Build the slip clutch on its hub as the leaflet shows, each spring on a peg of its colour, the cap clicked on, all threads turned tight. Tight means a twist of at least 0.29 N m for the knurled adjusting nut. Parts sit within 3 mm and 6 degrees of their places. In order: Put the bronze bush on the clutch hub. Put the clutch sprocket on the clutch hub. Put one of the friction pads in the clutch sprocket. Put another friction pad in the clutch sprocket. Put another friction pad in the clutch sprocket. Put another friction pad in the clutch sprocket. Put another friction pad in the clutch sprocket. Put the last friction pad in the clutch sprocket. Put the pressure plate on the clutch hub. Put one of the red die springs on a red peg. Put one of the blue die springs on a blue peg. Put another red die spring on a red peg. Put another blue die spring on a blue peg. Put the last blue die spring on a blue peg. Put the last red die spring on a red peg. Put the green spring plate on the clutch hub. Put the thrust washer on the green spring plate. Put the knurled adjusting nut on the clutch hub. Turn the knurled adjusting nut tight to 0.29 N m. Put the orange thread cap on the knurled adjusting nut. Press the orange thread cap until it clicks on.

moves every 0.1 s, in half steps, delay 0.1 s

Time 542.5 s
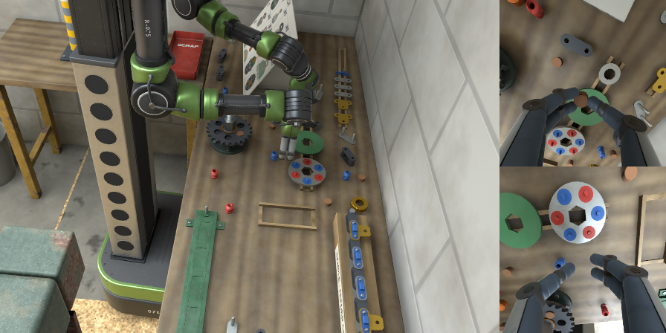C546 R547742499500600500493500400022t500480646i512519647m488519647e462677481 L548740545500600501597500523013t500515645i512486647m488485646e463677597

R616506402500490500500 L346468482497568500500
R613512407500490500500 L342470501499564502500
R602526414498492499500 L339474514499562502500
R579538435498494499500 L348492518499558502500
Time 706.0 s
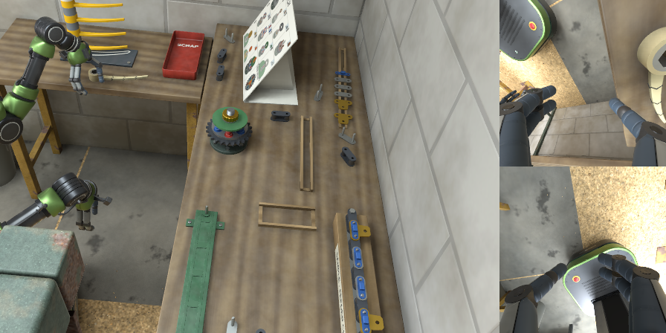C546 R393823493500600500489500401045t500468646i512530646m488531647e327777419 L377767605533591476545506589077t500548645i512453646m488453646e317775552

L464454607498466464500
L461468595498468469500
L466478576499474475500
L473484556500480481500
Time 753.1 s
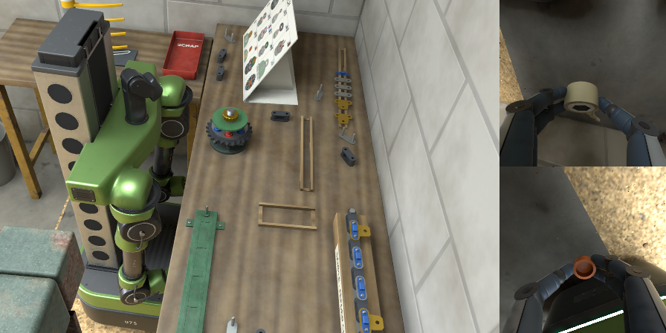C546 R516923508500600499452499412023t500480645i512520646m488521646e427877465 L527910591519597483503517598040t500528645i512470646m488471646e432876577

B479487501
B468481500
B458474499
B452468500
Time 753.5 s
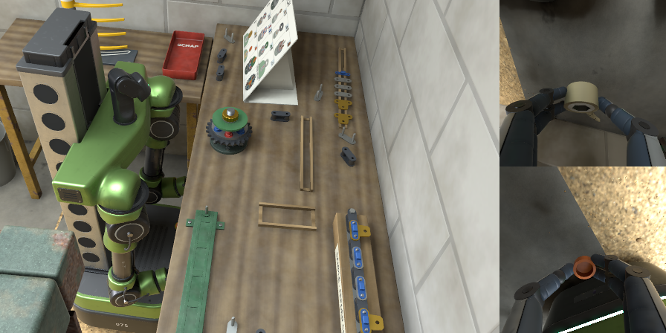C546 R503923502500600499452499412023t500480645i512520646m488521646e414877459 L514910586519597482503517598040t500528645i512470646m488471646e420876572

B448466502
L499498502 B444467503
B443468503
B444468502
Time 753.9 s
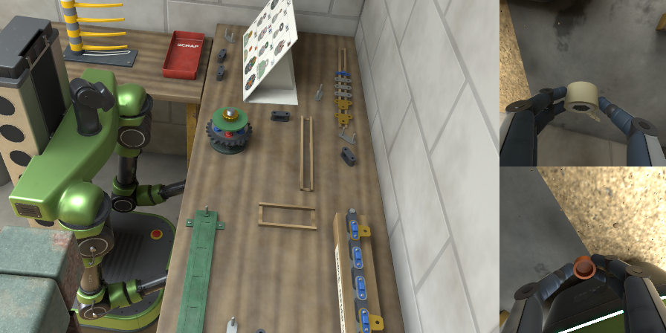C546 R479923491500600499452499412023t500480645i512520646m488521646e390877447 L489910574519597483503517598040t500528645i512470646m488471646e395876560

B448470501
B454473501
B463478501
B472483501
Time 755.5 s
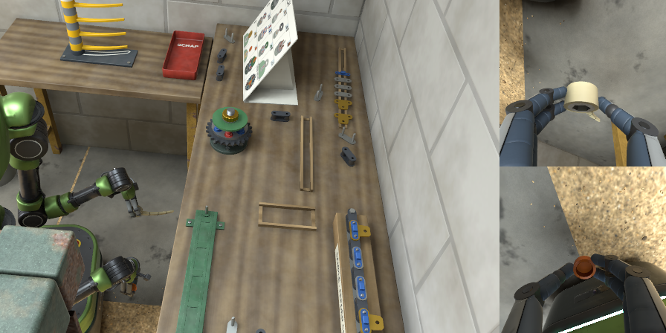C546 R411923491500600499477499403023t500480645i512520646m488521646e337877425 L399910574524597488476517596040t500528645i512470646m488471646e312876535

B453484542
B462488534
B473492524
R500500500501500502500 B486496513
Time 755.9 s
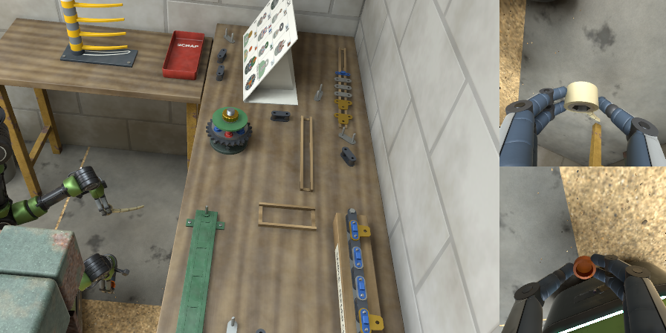C546 R394923492500600500488500401023t500480645i512520646m488521646e327877419 L373909573525596491466517593040t500528645i512470646m488471646e291876525

hold
hold
hold
hold
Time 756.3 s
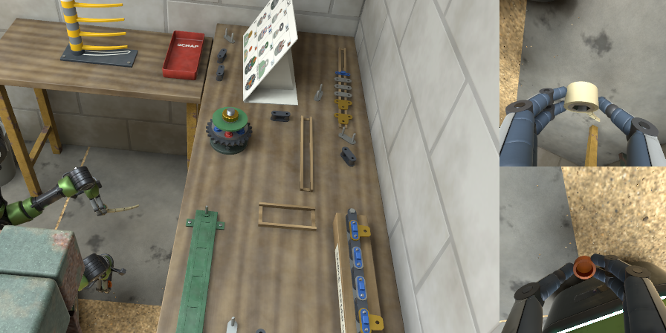C546 R394923492500600500488500401023t500480645i512520646m488521646e327877419 L372910573525597491466517592040t500528645i512470646m488471646e290876525

hold
R500496500 L500496500
R500492500e500494500 L500490500e500494500
R500484500e500486500 L500484500e500486500
R500476500e500476500 L500474500e500476500
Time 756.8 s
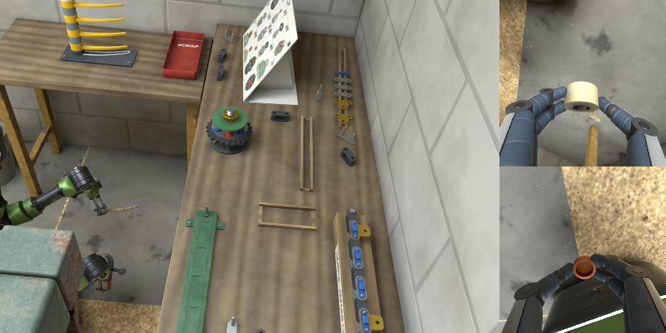C546 R394922492500600500488500401023t500480645i512520646m488521646e327876419 L372909573524597491466517592040t500528645i512470646m488471646e290875525

R500468500e500468500 L500468500e500468500
R500460500e500460500 L499458498e500460500
R499452498e500452500 L499450498e500452500
R499444498e500448500 L497442499e500448500
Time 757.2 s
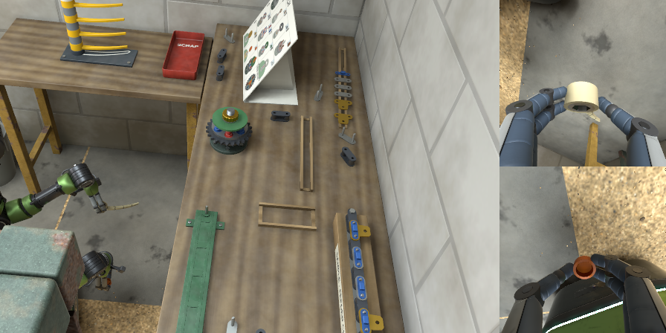C546 R394917492500600500488500401023t500480645i512520646m488521646e327870419 L372904573524597491466517592040t500528645i512470646m488471646e290869525

R499436498e500446500 L498436501e503446501
R500434500e500446500 L498434501e503446501
R500436500e501446502 L500436500e503446501
R500442500e500446500 L500440500e501446502
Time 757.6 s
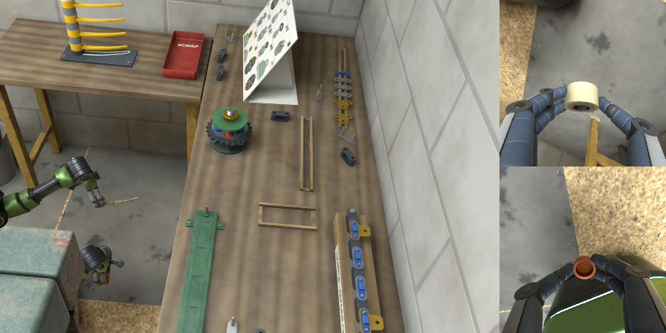C546 R393907492500600500488500401023t500480645i512520646m488521646e327861419 L372894573525597491466517592040t500528645i512470646m488471646e291861525

R498444501e500446500 L500444500e500446500
R498446501e500446500 L499444498e500446500
R500448500e500446500 L499446498e499446498
R500446500e500446500 L499444498e500446500
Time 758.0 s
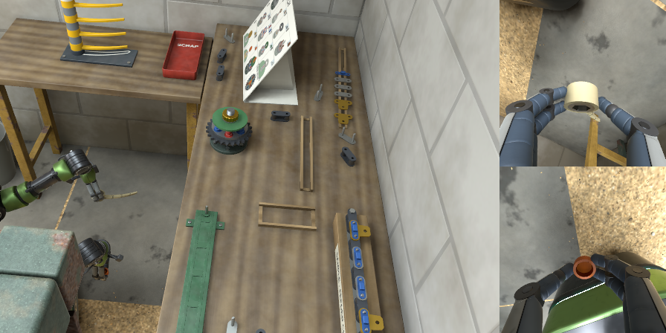C546 R393898492500600500488500401023t500480645i512520646m488521646e327853419 L372885573524597491466517592040t500528645i512470646m488471646e291852525

R500448500e500446500 L500446500e500446500
R500444500e500446500 L500444500e500446500
R499446498e500446500 L500444500e500446500
R499446498e500446500 L498444501e500446500
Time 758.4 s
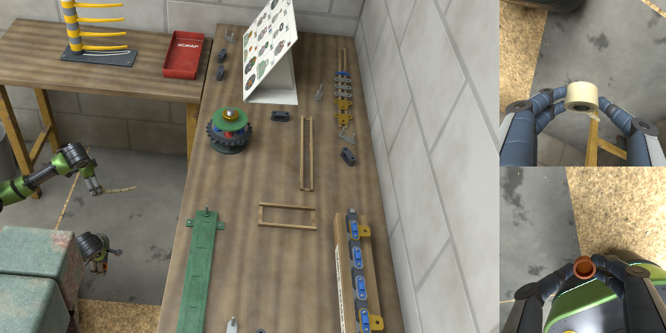C546 R394889492500600500488500401023t500480645i512520646m488521646e327844419 L372876573524597491466517592040t500528645i512470646m488471646e291843525

R499446498e500446500 L497446499e499446498
R500446500e500446500 L497446499e499446498
R500442500e500446500 L499442498e500446500
R500442500e500446500 L500442500e500446500
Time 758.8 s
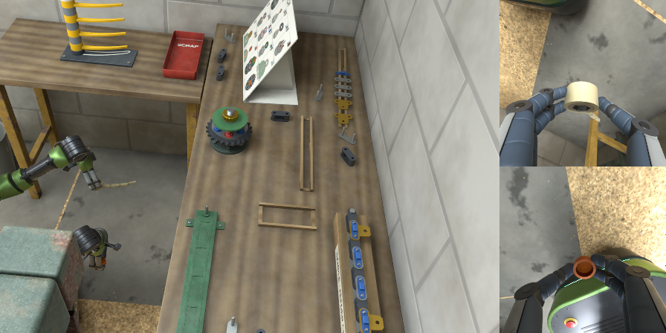C546 R394881492500600500488500401023t500480645i512520646m488521646e327835419 L372867573524597491466517592040t500528645i512470646m488471646e291834525

R500444500e500446500 L500442500e501446502
R498446501t500512496i500489496m500487495e500446500 L500444500e500446500
R498446501e500446500 L500444500e500446500
R497446499e500446500 L499444498e500446500
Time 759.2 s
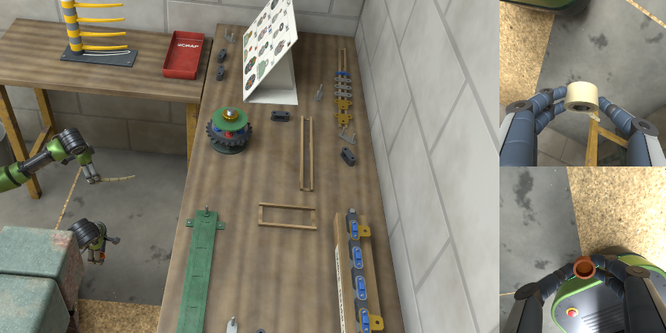C546 R394872492500600500488500401023t500480645i512520646m488520646e327826419 L372858573524597491466517592040t500528645i512470646m488471646e291826525

R499446498e500446500 L499446498e500446500
R499446498e500446500 L499446498e499446498
R500446500e500446500 L498446501e499446498
R500444500e500446500 L498442501e500446500
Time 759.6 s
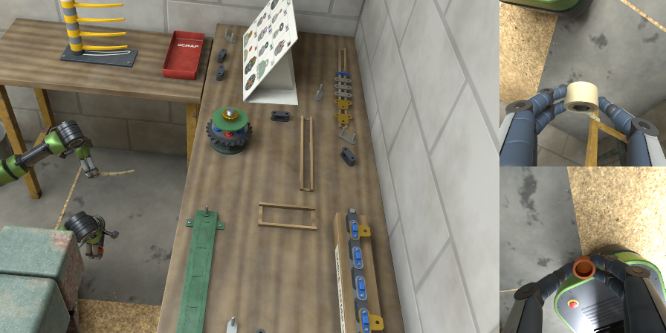C546 R393863492500600500488500401022t500480645i512519646m488520646e327818419 L372850573524597491466517592040t500528645i512470646m488471646e291817525

R500446500e500446500 L498444501e500446500
R499446498e500446500 L499444498e500446500
R499446498e500446500 L499444498e500446500
R499444498e500446500 L499444498e500446500
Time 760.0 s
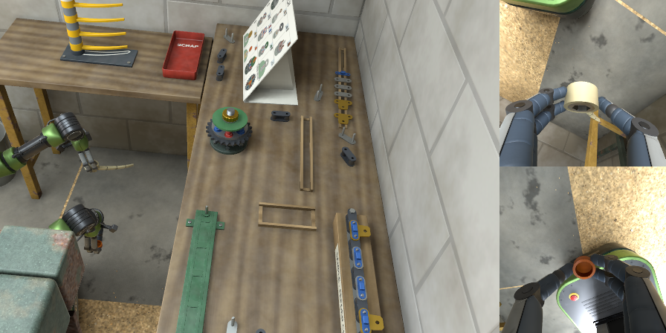C546 R394854492500600500488500401022t500480645i512519646m488520646e327809419 L372841573525597491466517592040t500528645i512470646m488471646e291808525

R500446500e500446500 L499446498e500446500
R500446500e500446500 L500446500e500446500
R498444501e500446500 L500444500e500446500
R497446499e500446500 L500444500e500446500
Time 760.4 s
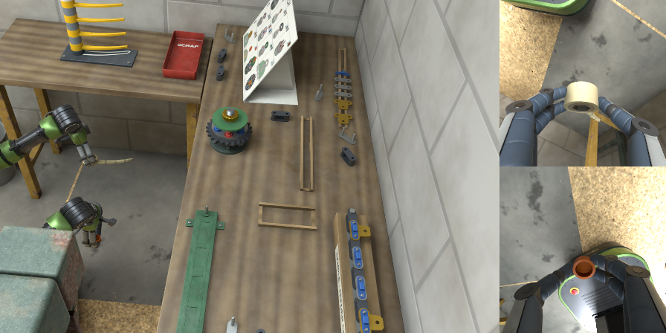C546 R394847492500600500488500401022t500480645i512519646m488520646e327802419 L372834573524597491466517592040t500528645i512470646m488471646e291802525

R497444499e500446500 L497442499e500446500
R499446498e500446500 L497444499e500446500
R499446498e500446500 L497444499e500446500
R500444500e500446500 L499444498t500476492m500524492e500446500
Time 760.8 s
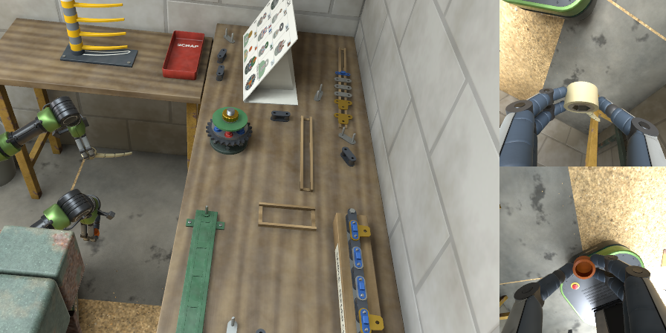C546 R393837492500600500488500401022t500480645i512519646m488520646e327792419 L372824573524597491466517592040t500528645i512470646m488471646e291791525

R500446500e500446500 L499444498e500446500
R500448500e500446500 L499446498e500446500
R499452498e499446498 L500452500e497446499
R499458498e499446498 L500458500e496446498
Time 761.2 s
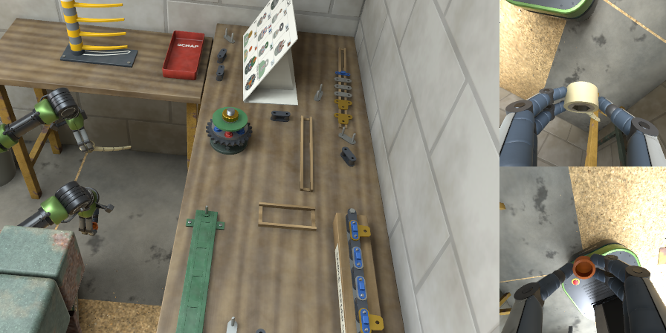C546 R394828492500600500488500401022t500480645i512519646m488520646e327783419 L372815573524597491466517592040t500528645i512470646m488471646e290782525

R499468498e499458498 L498466501e496456498
R497476499e499470498 L497474499e497470499
hold
hold
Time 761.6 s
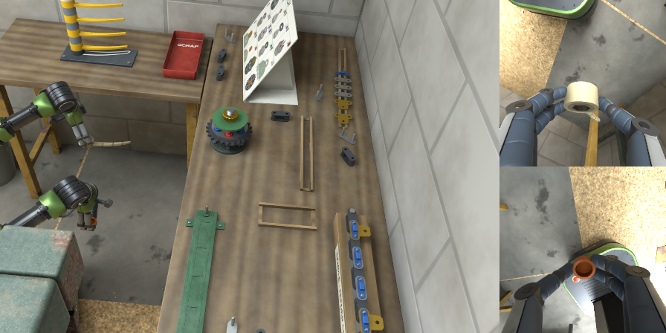C546 R394823492500600500488500401022t500480645i512519646m488520646e327777419 L372810573524597491466517592040t500528645i512470646m488471646e290776525

hold
R500496500
hold
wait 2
L502478508500508496500
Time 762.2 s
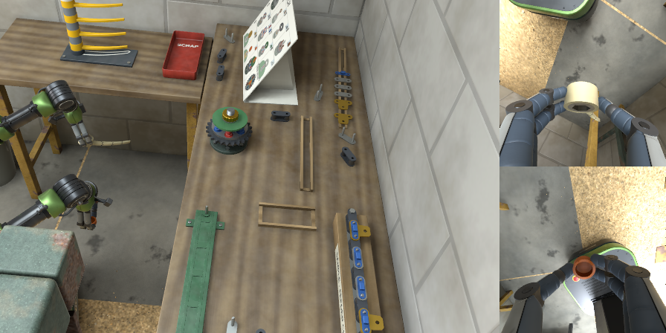C546 R394823492500600500488500401022t500480645i512519646m488520646e327777419 L372810573524597491466517592040t500528645i512470646m488471646e290776525

L507458519500518488500
L515430533500532481500
L518408543501544474500
L522388552502552468500
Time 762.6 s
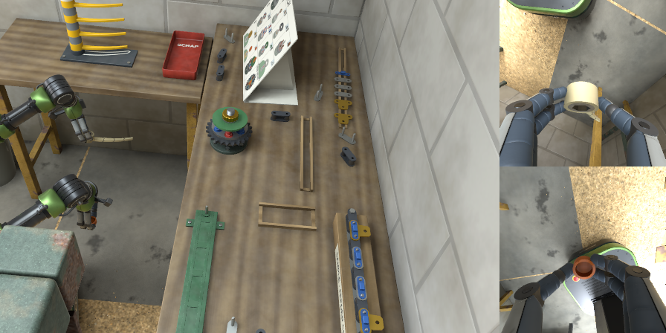C546 R394823492500600500488500401022t500480645i512519646m488520646e327777419 L374803577529595488477519595040t500528645i512470646m488471646e293776524

L522376561506556464500
L522372568509556460500
L518374578510552459500
L507388594512542462500
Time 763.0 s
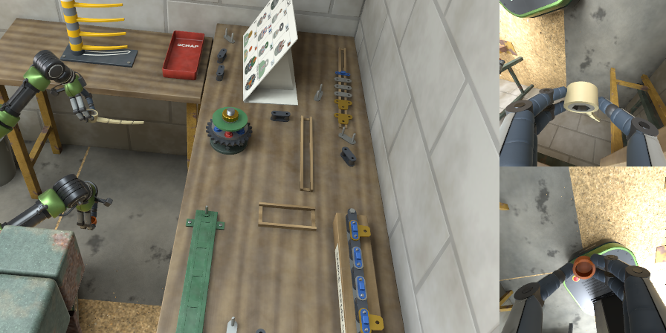C546 R394823492500600500488500401022t500480645i512519646m488520646e327777419 L378784586543588479511518598040t500528645i512470646m488471646e303778530

L493404606514530468500
L481430616514514477500
L472450617513500483500
L466466615511492487500
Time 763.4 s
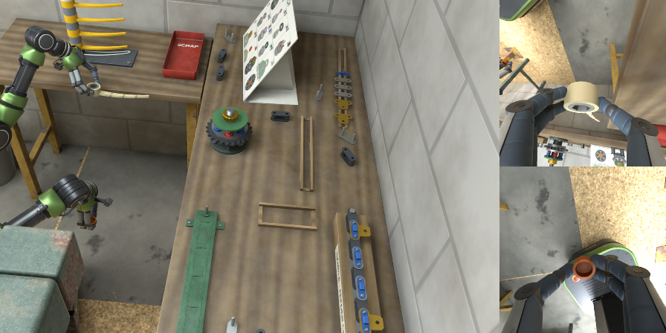C546 R394823492500600500488500401022t500480645i512519646m488520646e327777419 L378769603553582477529508595040t500528645i512470646m488471646e311777543

L466476611510488489500
L471496599509488492500
L476516582506490494500
L486532555
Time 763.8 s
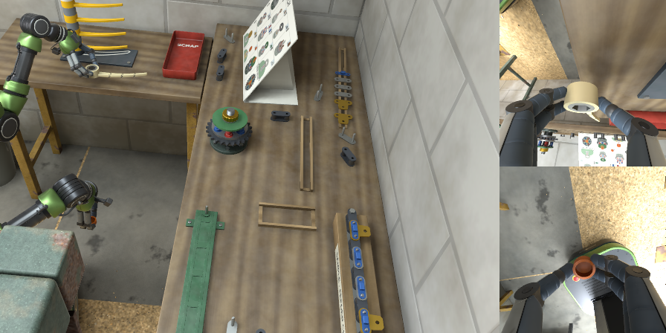C546 R394823493500600500488500401022t500480645i512519646m488520646e327777419 L373766621559579484524501597040t500528645i512470646m488471646e312776550

L493540532
L499542517
L501540509
L500528504
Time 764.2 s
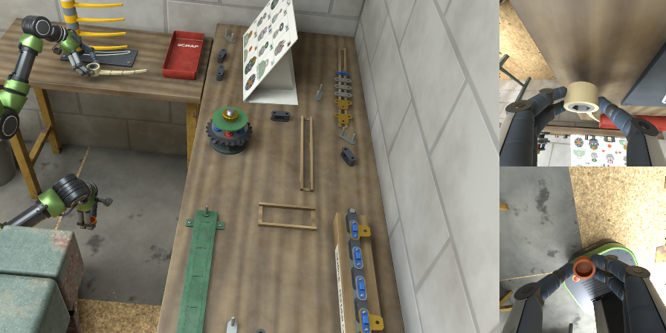C546 R394823493500600500488500401022t500480645i512519646m488520646e327777419 L372773628560579486522501597040t500528645i512470646m488471646e311776550

hold
hold
hold
hold
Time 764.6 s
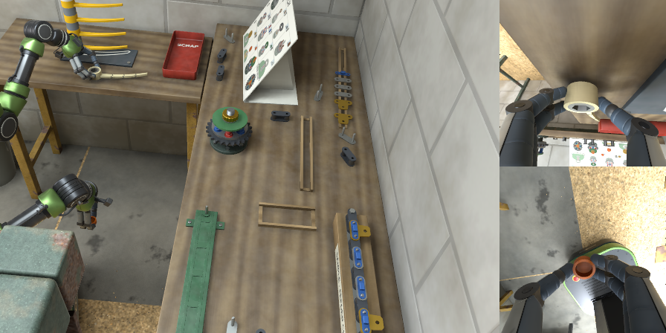C546 R394823493500600500488500401022t500480645i512519646m488520646e327777419 L372776628560579486522501598040t500528645i512470646m488471646e311776549

L498498497
L498500497
L496504498
L496506498
L498506497
